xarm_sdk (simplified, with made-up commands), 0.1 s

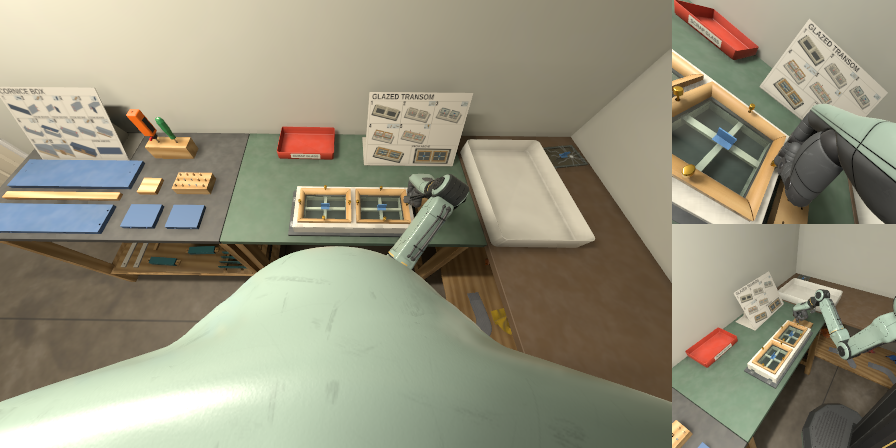R 575 -281 104, 1 0 -100, 100 0 1, 0, tips 27 52 97, 24 55 148, 8 53 90, -13 49 80. Base. Head 0 62. Camera 92 2 814, 47 0 -88, 0 -100 0
arm.set_servo_cartesian([575.0, -281.4, 103.8, 179.5, 0.1, 90.0])
arm.set_gripper_position(0)
arm.move_thumb(27.2, 52.0, 96.7)
arm.move_index(23.7, 55.2, 148.2)
arm.move_middle(7.8, 52.8, 89.7)
arm.move_ring(-13.3, 48.5, 79.8)
base.move(0.0, 0.0, 0.0)
head.move(0.0, 61.9)

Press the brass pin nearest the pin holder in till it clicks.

arm.set_servo_cartesian([574.9, -282.4, 91.7, 179.9, 0.1, 89.9])
arm.move_thumb(27.3, 52.7, 96.2)
arm.move_index(23.2, 57.4, 149.8)
arm.move_middle(7.9, 52.6, 90.5)
arm.move_ring(-13.3, 48.5, 79.7)
